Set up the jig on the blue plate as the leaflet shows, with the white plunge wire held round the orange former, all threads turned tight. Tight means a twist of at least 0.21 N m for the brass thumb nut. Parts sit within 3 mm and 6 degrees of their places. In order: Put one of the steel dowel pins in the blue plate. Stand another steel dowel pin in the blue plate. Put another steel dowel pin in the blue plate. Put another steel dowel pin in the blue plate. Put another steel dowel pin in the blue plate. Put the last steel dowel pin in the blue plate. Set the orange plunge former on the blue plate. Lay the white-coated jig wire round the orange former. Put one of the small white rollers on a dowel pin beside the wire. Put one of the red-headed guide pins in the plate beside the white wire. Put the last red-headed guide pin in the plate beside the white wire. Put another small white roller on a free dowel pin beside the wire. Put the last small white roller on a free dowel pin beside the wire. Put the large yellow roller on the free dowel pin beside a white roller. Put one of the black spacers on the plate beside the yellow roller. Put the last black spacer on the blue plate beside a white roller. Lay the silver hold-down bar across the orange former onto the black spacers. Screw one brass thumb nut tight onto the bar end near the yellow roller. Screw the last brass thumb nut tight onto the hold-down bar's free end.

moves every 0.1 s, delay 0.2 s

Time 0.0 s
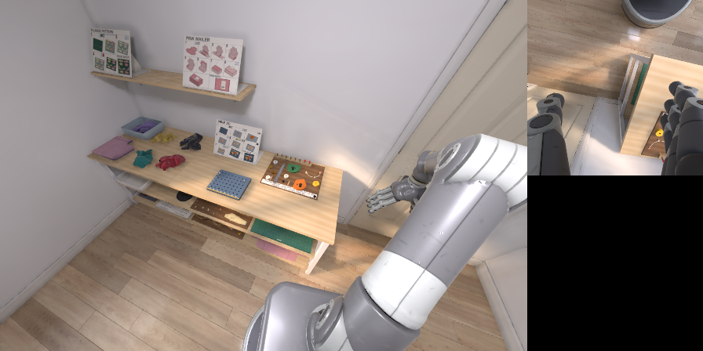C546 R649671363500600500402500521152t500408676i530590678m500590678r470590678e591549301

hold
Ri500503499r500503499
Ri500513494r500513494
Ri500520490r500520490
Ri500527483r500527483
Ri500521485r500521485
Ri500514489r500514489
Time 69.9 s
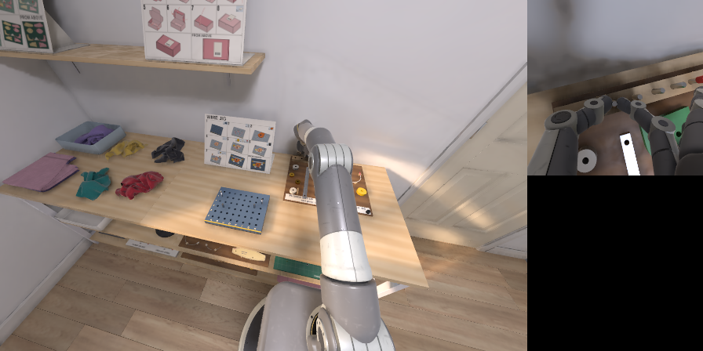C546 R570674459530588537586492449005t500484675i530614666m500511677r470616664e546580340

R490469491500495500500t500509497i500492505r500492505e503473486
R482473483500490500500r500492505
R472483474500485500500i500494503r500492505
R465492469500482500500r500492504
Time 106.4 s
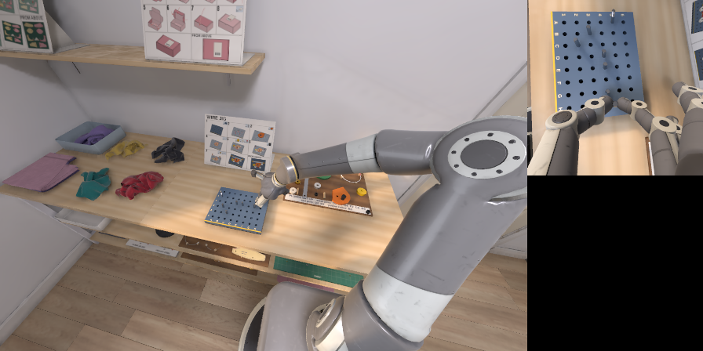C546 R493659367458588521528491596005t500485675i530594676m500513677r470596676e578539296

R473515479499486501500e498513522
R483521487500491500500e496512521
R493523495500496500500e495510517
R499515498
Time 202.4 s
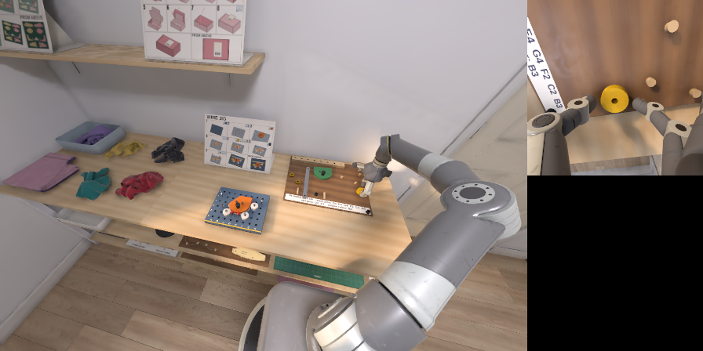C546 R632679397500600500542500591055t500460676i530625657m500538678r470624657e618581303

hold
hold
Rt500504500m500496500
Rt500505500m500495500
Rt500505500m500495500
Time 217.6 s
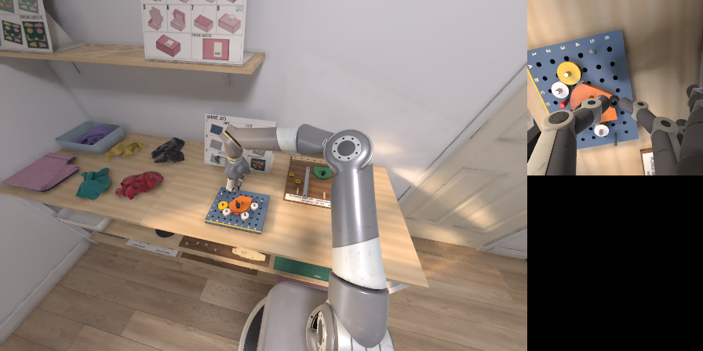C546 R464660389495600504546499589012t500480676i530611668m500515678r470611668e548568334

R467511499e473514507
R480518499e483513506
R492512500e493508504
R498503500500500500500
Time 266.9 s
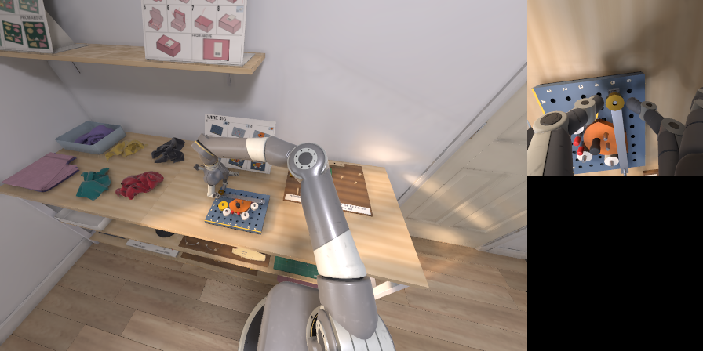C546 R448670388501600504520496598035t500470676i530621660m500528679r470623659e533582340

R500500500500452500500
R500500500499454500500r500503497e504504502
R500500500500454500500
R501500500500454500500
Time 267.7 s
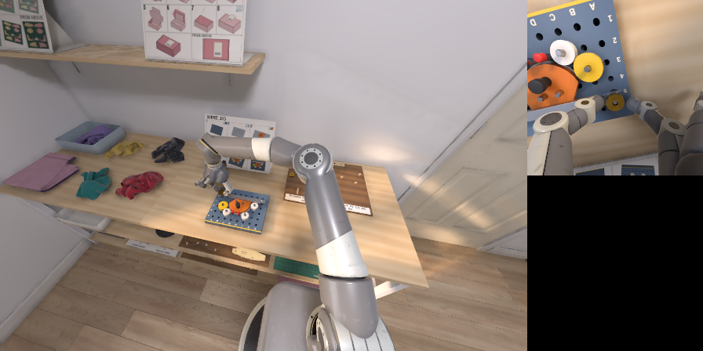C546 R448670388496600501405496531035t500470676i530623658m500528679r470622659e536584341

R500500500500456500500
R500500500500456500500
R500499500500455500500e496503501
R500500500500455500500
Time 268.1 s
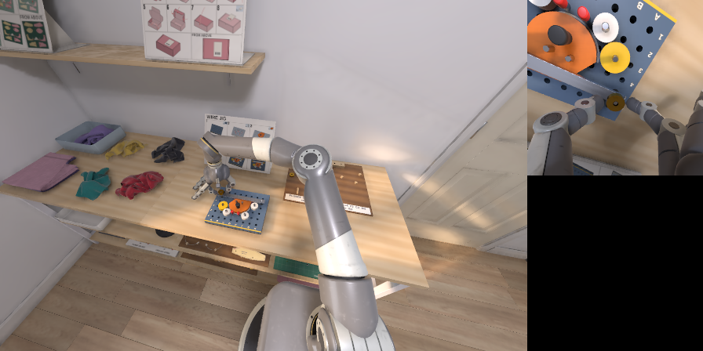C546 R448669388496600498407496464035t500470676i530623658m500528679r470622659e535584341

R500501501500456500500
R500500500501456500500e496502501
R500499500501455500500t500505500m500494500r500503498
R500500500500455499500
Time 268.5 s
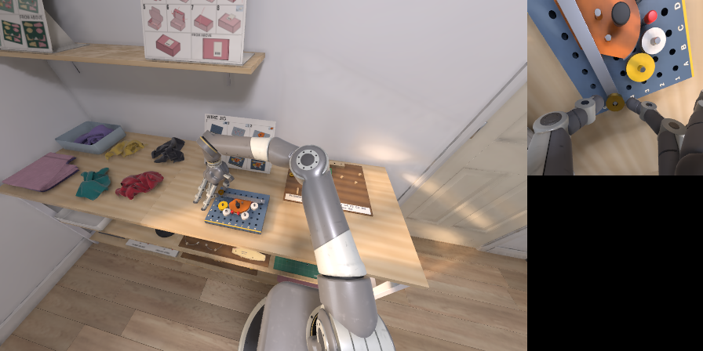C546 R448669388498600497451496413035t500470676i530623658m500528679r470622659e534585342

R500500500500460499500t500505500m500494499e494502500
R500500499500477500500t500501500m500497499
R501500500t500502499i500499500m500495498r500497503
Ri500497503r500493506
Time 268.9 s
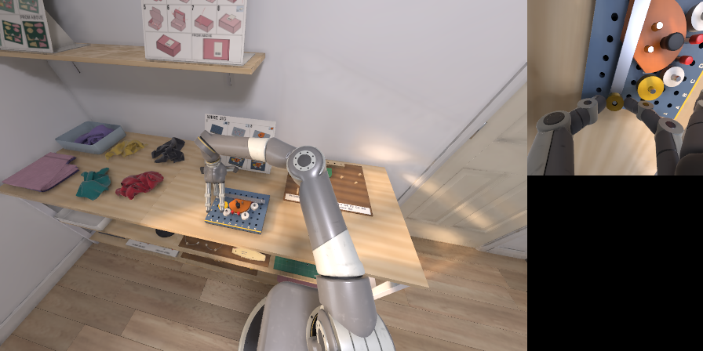C546 R448670388500600496505496400026t500474676i530623659m500523678r470624657e532586342

Rt500504499i500497503m500495499
R500499500500506500500i500498501r500495504
R500499500500524500500t500503499i500498502r500495504
R500500500500540500500r500495504
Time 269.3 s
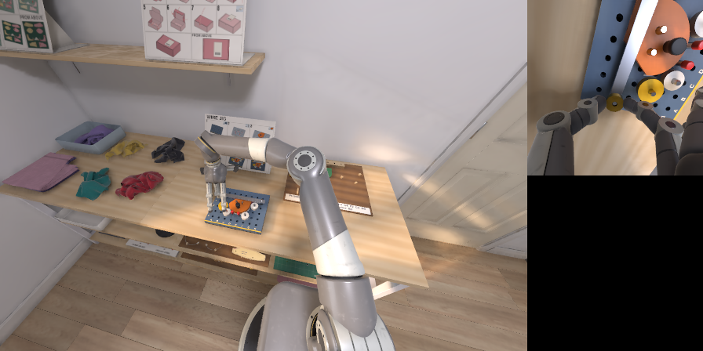C546 R448670388500600496501496400024t500475676i530618663m500522678r470618663e532586342

R501500500500545500500e505500501
R500500500500545500500
R500500500500545500500
R501499500500545500500e505499500
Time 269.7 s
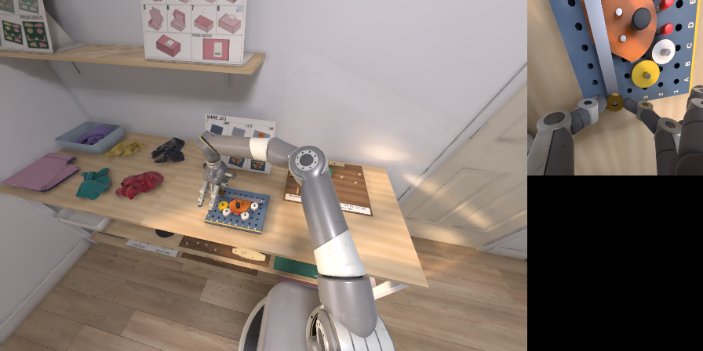C546 R447670388498600497440496420024t500475676i530615665m500522678r470613666e534585342

R501499500500545500500
R501500500500544500500
R500500500500544500500e503499500
R500499500500545500500
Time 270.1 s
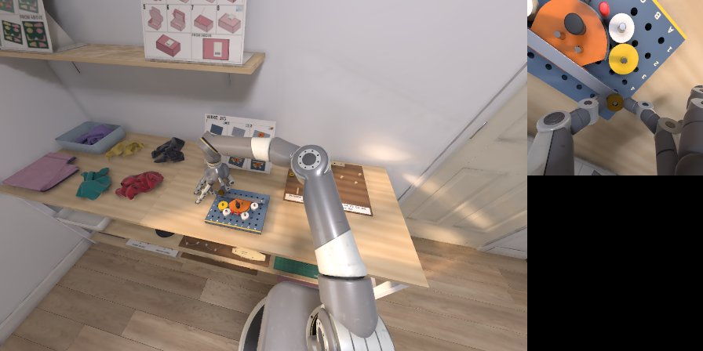C546 R448670388497600499401497484024t500475676i530615665m500522678r470613667e535584341

R501500500500545500500e502499500
R501500500500545500500
R501500501500546500500
R500499500500546500500e499498499
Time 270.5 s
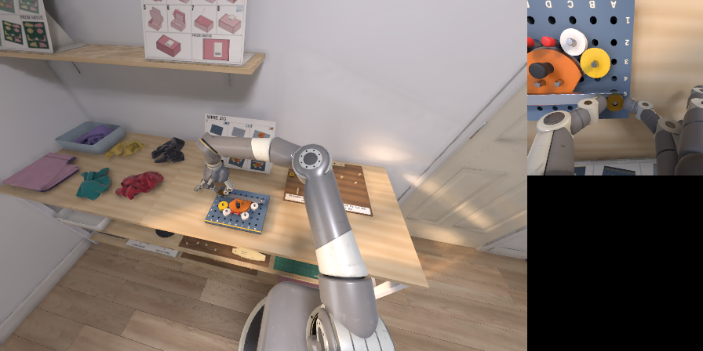C546 R448670388497600501410497544024t500475675i530615665m500523678r470613667e536584341

R500499500500546500500
R501500500500547500500
R501500500501547500500e497499499
R500500500500548500500
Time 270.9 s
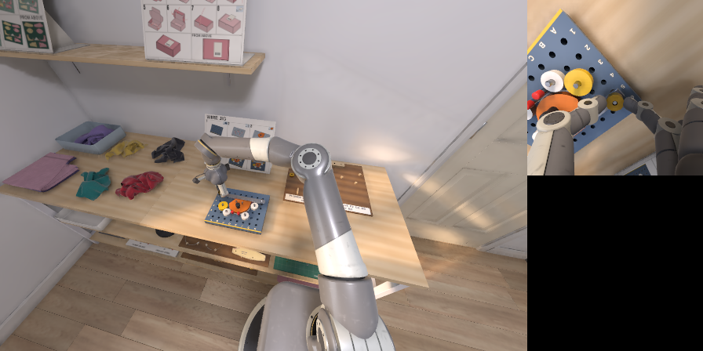C546 R448670388499600503461497592024t500475675i530615665m500523678r470613667e534582341

R501499500500549500500
R500499500500548500500e497499499
R500500500500548500500
R500500500500549500500e496501500
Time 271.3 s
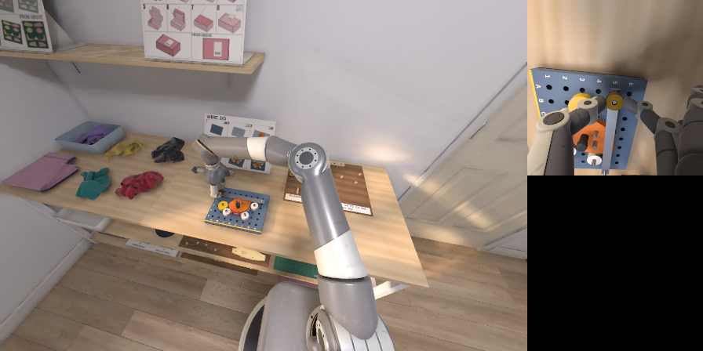C546 R448669388501600503534496594025t500474676i530615665m500522679r470613667e533582340

R500499500501549500500
R500500500500549500500
R500499500500550500500t500502500i500501499m500497499e496502500
R500499500500550500500t500501500m500499500
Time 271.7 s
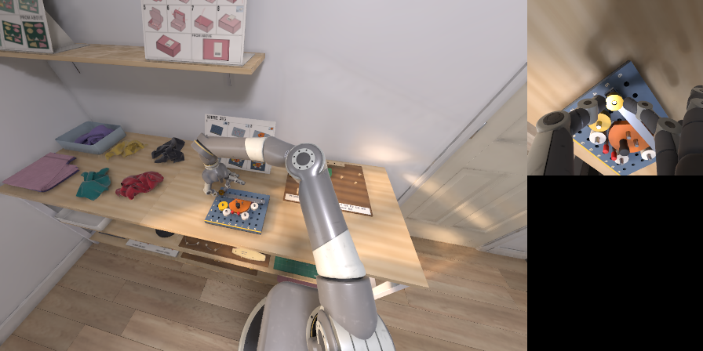C546 R448670388503600502589497545025t500474676i530615665m500522678r470613667e530582340

R501500500500547500500t500499500i500501500m500501500
R500500500500515500500t500498500m500502500e500501500
R500500500500475500500t500497500m500504500
R501500500500454500500t500496500i500501500m500504500
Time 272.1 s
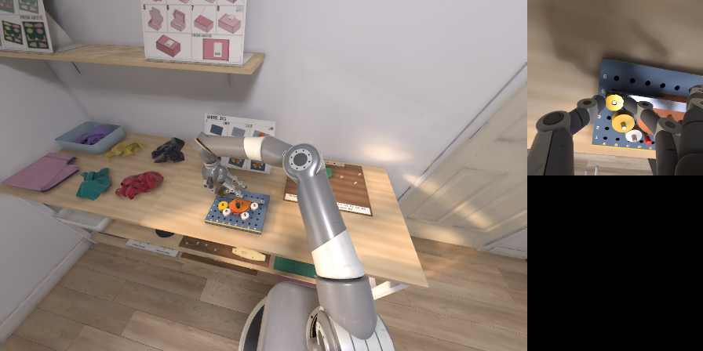C546 R448670388503600500600497492028t500473676i530614666m500523679r470613667e530582340

R500499499500449500500t500498500i500504497m500504500r500505496e504500501
R500499500500450500500i500506495r500508494
R501501500500451500500i500506495r500509493
R500500499500451500500i500505496r500507494e505501501
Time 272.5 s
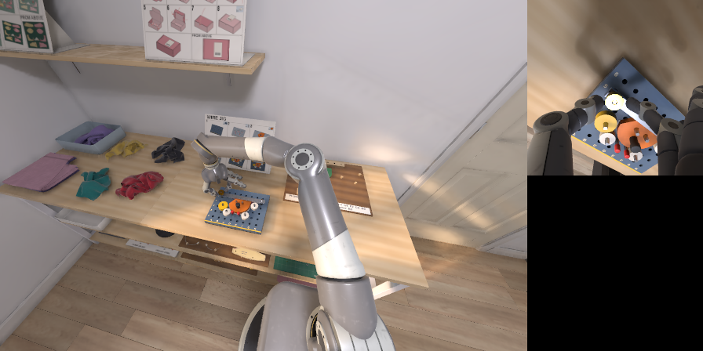C546 R448670388503600502580496561035t500470676i530617664m500528679r470617663e531582340

R500499499500451500500i500505496
R500500501500452500500i500504496
R501500500500452500500i500503497r500503497e505502502
R501500500500452500500i500504497
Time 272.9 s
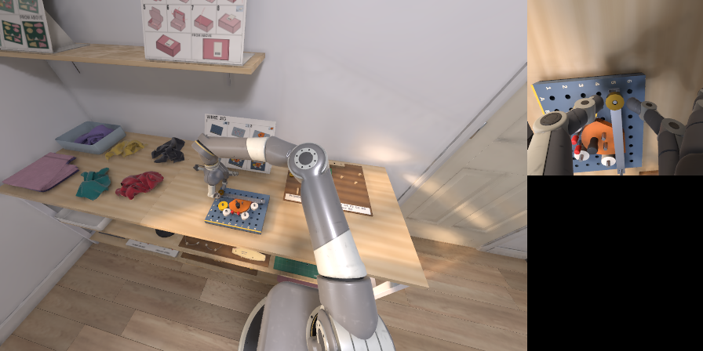C546 R448670388500600504507496600035t500470676i530622660m500528679r470622659e533582340

R501500500500452500500i500505496
R500499500500453500500i500503497e504503502
R500499500500454500500r500504496
R500500500499454500500
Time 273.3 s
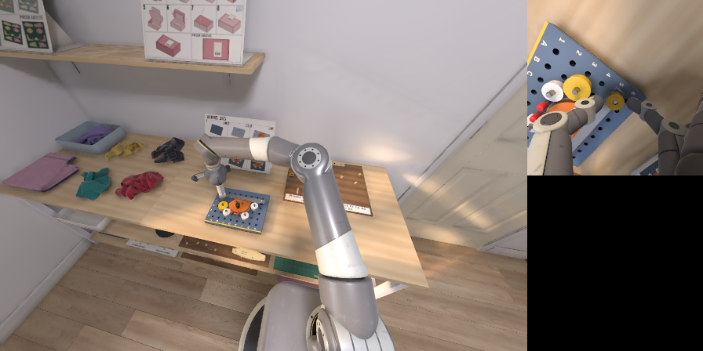C546 R448669388498600503445496584035t500470676i530625657m500528679r470622659e535583341

R500500500500454500500i500503497e501504502
R500500500500455500500
R501500500500456500500
R500499500500456500500e499503501
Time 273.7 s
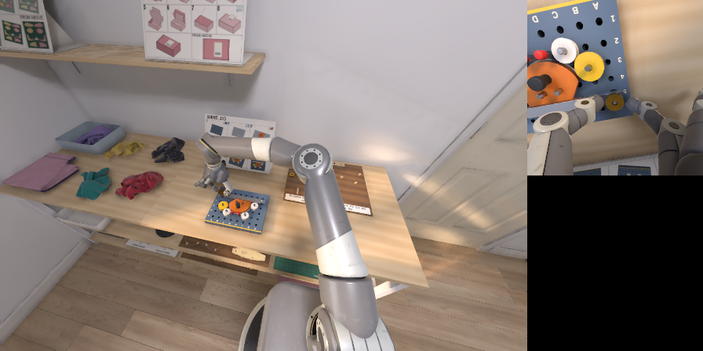C546 R448670388496600501404496528035t500470676i530622659m500528679r470622659e536584341

R500500500500455500500
R500501501500455500500i500503497
R500500500500456500500e496503501
R500499500500456500500
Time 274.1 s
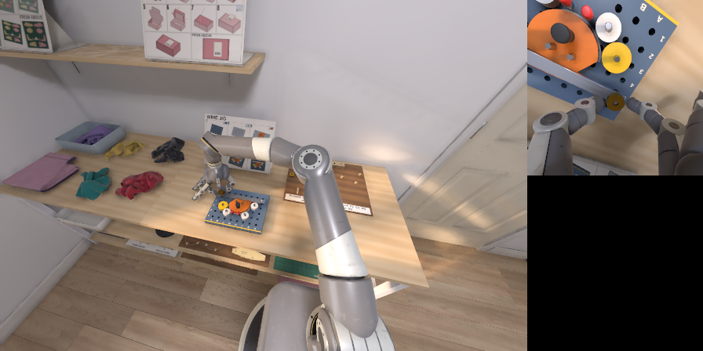C546 R448670388496600498408496460035t500470676i530623659m500528679r470622659e535584341

R500500500500455500500
R500500500500456500500t500502500i500502498m500497500r500503498e495501500
R500500500501455500500t500506500m500494500
R500500500501454500500m500493500e496501500
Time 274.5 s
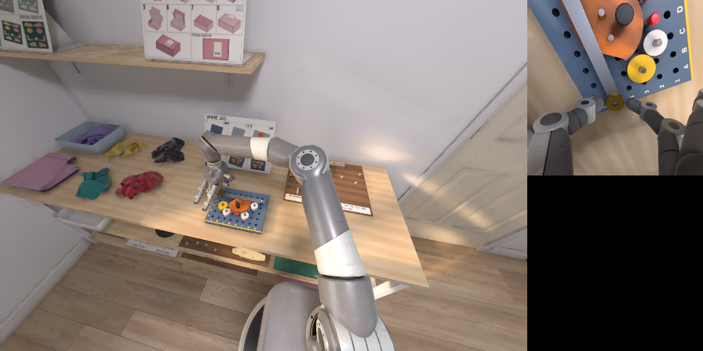C546 R448669388498600496454496411034t500470676i530622659m500528679r470623659e534585342

R500500499500472499500t500505500i500503497
R500500500500509500500t500502499m500496498r500500501
R500500500500537500500t500502499i500500499m500496498r500494505e504501501
R500500500500545500500t500504499i500499501m500493498r500493506
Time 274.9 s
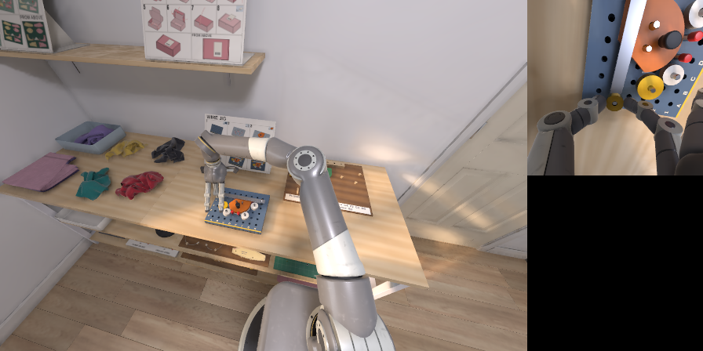C546 R448669388499600497485496401025t500474676i530621660m500523679r470625657e533585341

R500500500500546500500i500498501
R501499500500545500500e505499500
R501500500500545500500i500499501m500494498r500502498
R500500500500545500500i500494504
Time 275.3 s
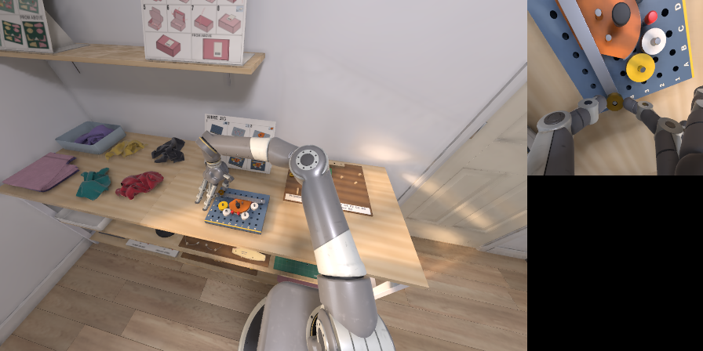C546 R448669388498600498425497434024t500475676i530617663m500522679r470614666e535585342

R500500500500544500500e504499500
R501500500500544500500i500497502r500504497
R501500500500545501500i500498501
R500500500500545500500e502499499
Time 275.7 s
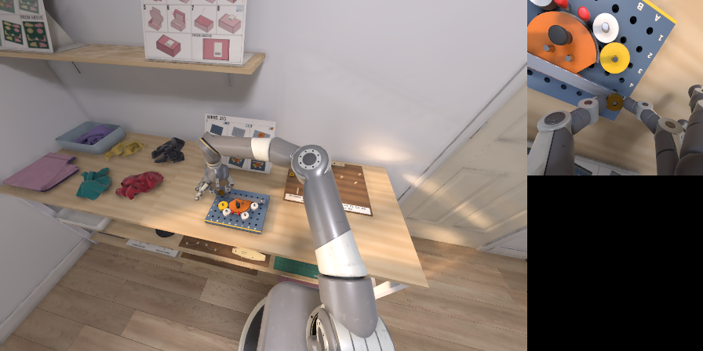C546 R448670388497600500400497505024t500475676i530612666m500523678r470613667e536584341

R501500500500545500500
R500500501500546500500
R501499500500546500500e499498499
R501500500500546500500
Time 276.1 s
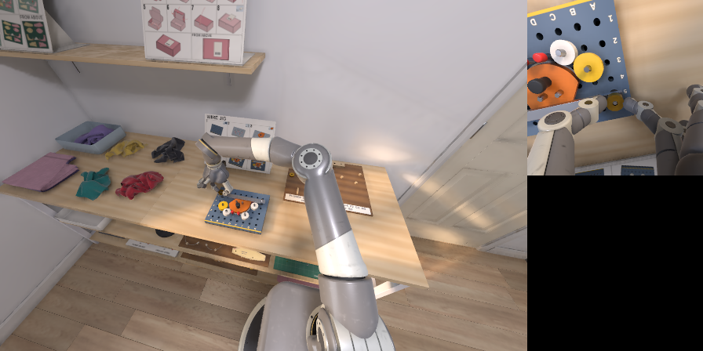C546 R447670388497600502421497562024t500475676i530610668m500523678r470614666e535583341

R501500500500547500500e498500500
R500499500500548500500
R501500500500548500500
R501500500500548500500e496499499
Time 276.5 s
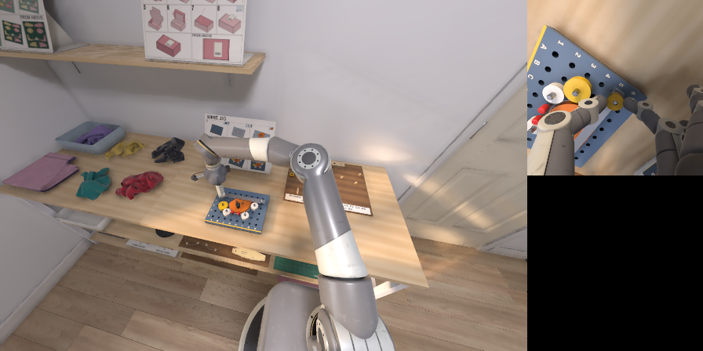C546 R448670388500600503482497598024t500475676i530610668m500523678r470614666e534582341

R501500500501549500500
R501500500501549500500e496499499
R501499500500548500500
R500500500500549500500e496502500
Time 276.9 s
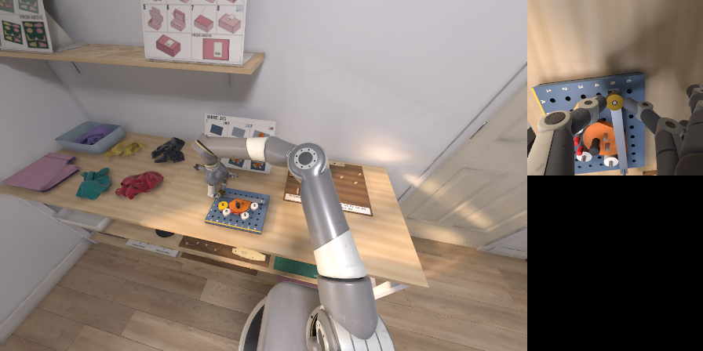C546 R448670388502600503554496584024t500475676i530610668m500522678r470614666e532582340

R500500500500550500500
R500500500500550500500t500503499m500497499r500501499
R501500500500550500500t500501500m500499500e497502500
R501499500500546500500t500499500m500501500r500501500
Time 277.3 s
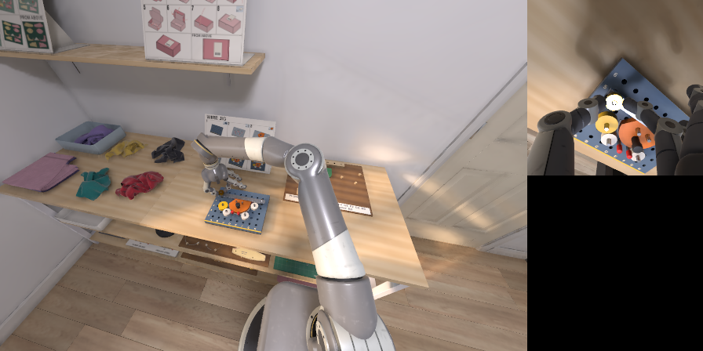C546 R448670388504600501599496514025t500474676i530610668m500522678r470613666e530582340

R501500500500528500500t500497500m500502500
R500500500t500496500m500504500
Rt500496500i500502499m500505500r500503498
Ri500508495r500506495
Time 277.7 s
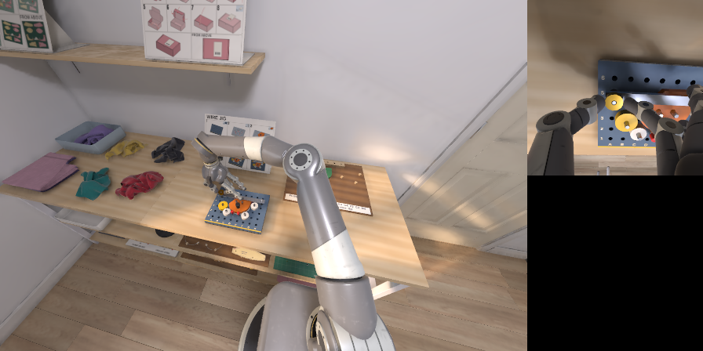C546 R448669388503600499598496479030t500471677i530610668m500524678r470614666e529582340

Rt500499499i500510493r500507494
R500500500500496500500i500509493r500505495
R500500500500479500500i500506495r500505496
R500499499500461500500t500501500i500504496e503500501
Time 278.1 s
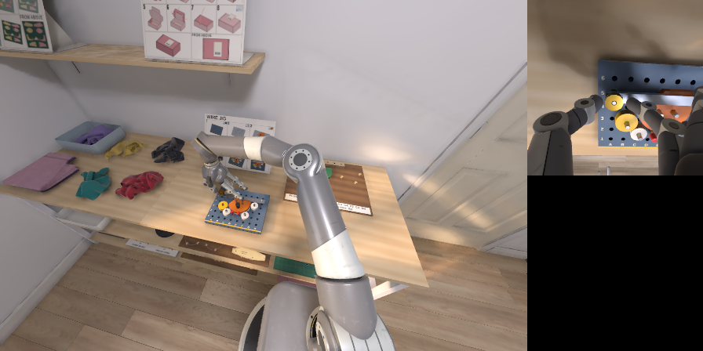C546 R448669388504600499599496486036t500469676i530621660m500528678r470617664e529582340

R500499499500452500500r500505496
R501500500500450500500i500502498r500505495
R501500500500450500500i500505496e505501501
R500500500500451500500r500504496
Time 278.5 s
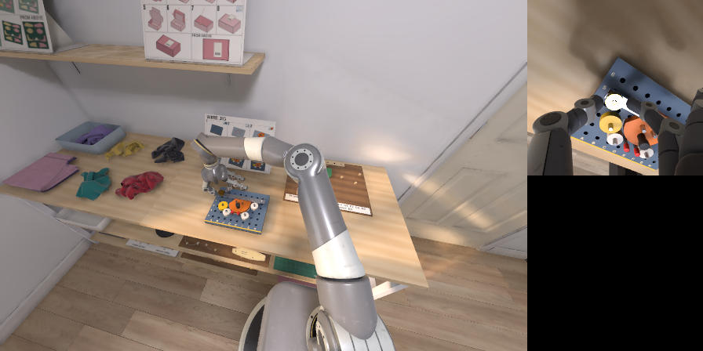C546 R448670388503600502588496548035t500470676i530621661m500528678r470622660e530582340

R500500500500451500500i500502498r500503497
R500499500500451500500r500503497e506500501
R501499500500452500500r500503497
R501500500500452500500r500503497
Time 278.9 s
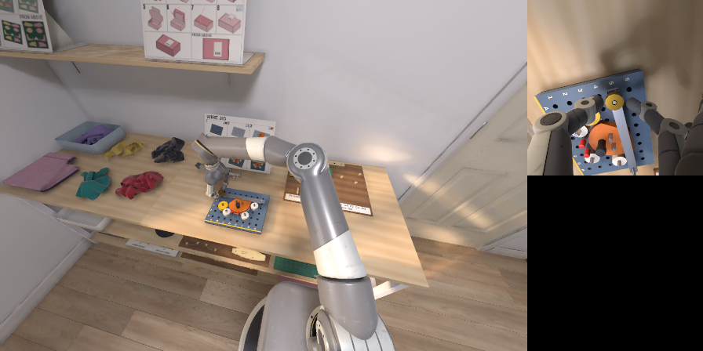C546 R448669388501600504530496595035t500470676i530624657m500528678r470620661e533582340

R500500500500452500500r500503497e505503502
R500500500500453500500r500503497
R501500500500453500500r500503497
R500500500500453500500r500503497e503503502
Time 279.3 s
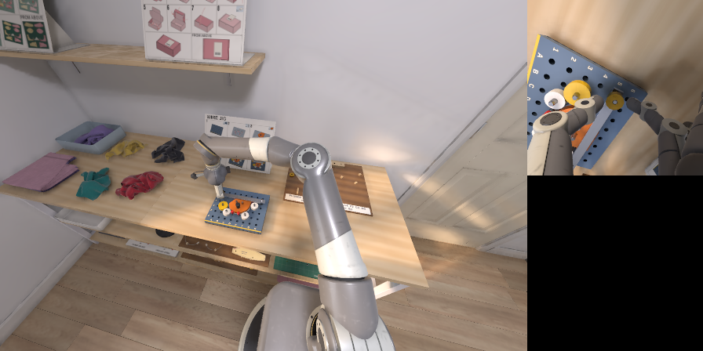C546 R448670388498600504458496591035t500470676i530624657m500528678r470618663e535582341

R500500500500454500500
R500500500500454500500r500505496e501504502
R500499500500455500500
R500500500500456499500r500506495
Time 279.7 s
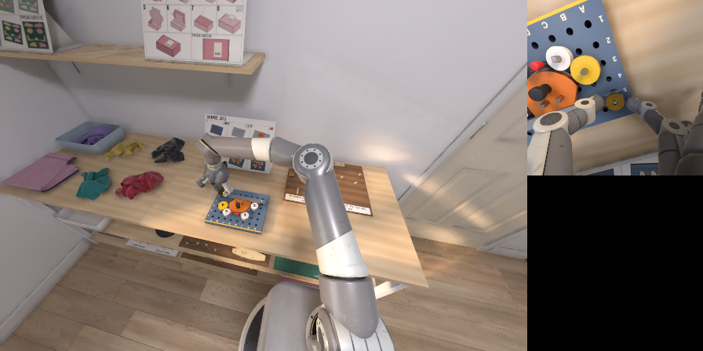C546 R448670388496600502409496541035t500470676i530624657m500528678r470616664e536584341

R500500500500456499500r500505496e498503501
R500500500500455500500r500504496
R501500501500455500500
R500500500500456500500r500502498e497503500
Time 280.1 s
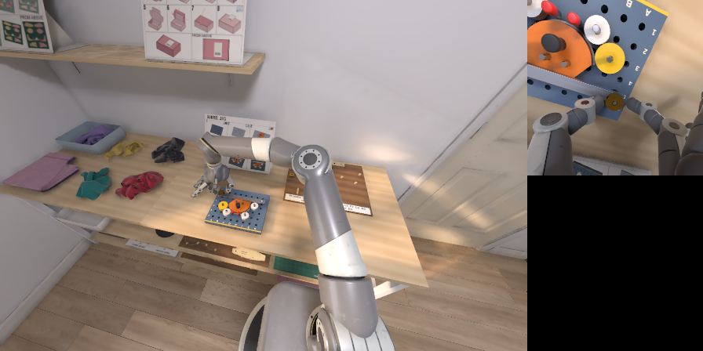C546 R448670388496600499404496473035t500470676i530624657m500528678r470623659e536585342

R499500500500456500500
R501500500500456500500
R500499500500456500500t500504500m500496500e496501500
R500500500500455500500t500505500m500494500
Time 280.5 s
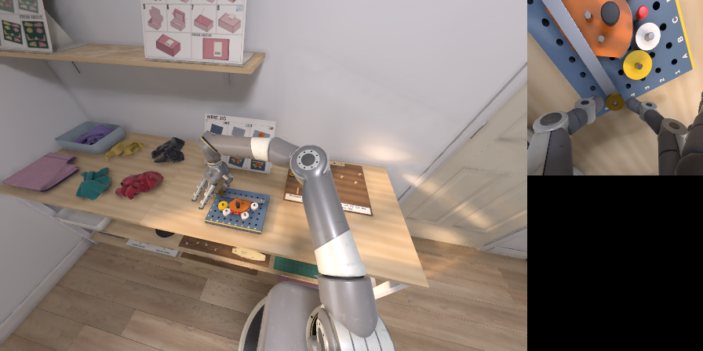C546 R448669388498600497450496414035t500470676i530624657m500528678r470625657e534585342

R500501500500454499500t500505500e495502500
R500500500500478499500t500505500m500495500
R500500500500517500500t500502499i500498502m500496498r500498502
R500500500500541500500t500502499i500494505m500496498r500493506
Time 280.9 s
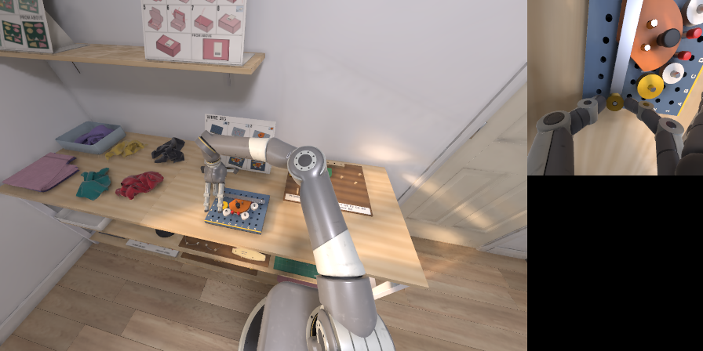C546 R448670388500600496490496401025t500475676i530624657m500523679r470625657e532586342

R501499500500546500500r500493506e505499500
R500499500500545500500t500503499i500495504m500494498r500493506
R500500500500544500500i500494504m500494499r500494504e506500500
R500500500500545500500i500494504r500496503
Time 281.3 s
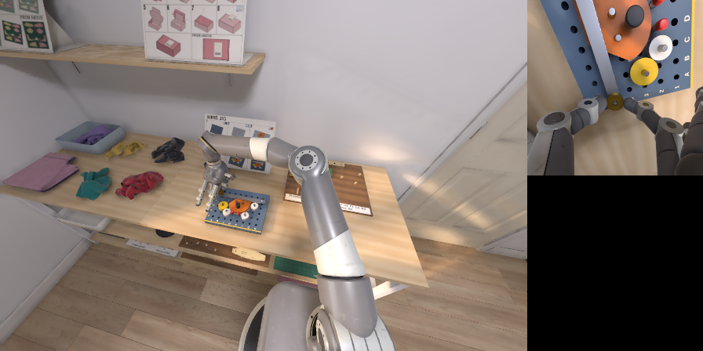C546 R448670388498600497435496424025t500475676i530619662m500523678r470618663e534585342

R501500500500545500500i500494504m500495499
R501500500500544500500r500497502e505499500
R501500500500544500500
R501500500500545500500
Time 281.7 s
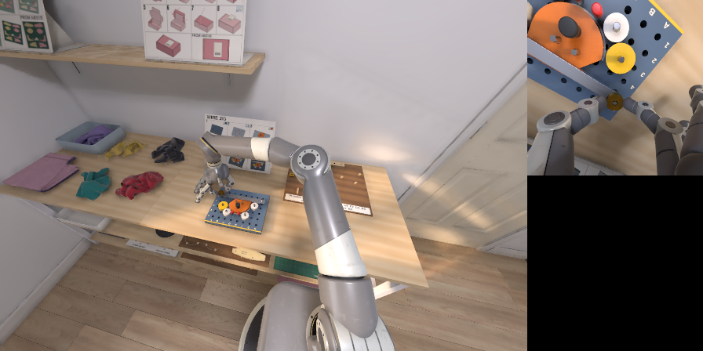C546 R448670388497600499402497483024t500475676i530612667m500522678r470614666e536585342

R500499500501545500500e501498499
R500500500500545500500
R501500500500546500500
R501499500500547500500e499498499
